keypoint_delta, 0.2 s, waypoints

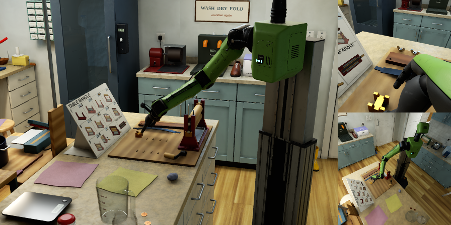R -138 828 2053, -48 87 10, 18 -1 98, 29, tips 15 16 124, 15 77 125, 6 43 74, -10 40 66. Base. Camera 889, 0 34 94, 100 1 0

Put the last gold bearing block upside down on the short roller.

R495510500501500504499500496t500499500i500499500m500500499r500500500 B500500500
